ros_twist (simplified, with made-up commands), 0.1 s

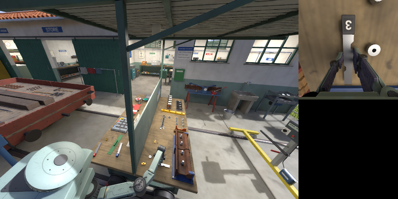R 796 324 27, 1 0 -100, 26 96 0, 26. Base. Camera 626 -355 1190, 4 89 -45, 100 -3 2

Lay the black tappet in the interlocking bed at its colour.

twist: {linear: {x: 0.000, y: 0.000, z: 0.110}, angular: {x: 0.00, y: 0.00, z: 0.00}}
gripper: {position: 0.000}
cmd_vel: {linear: {x: 0.000, y: 0.000}, angular: {z: 0.00}}
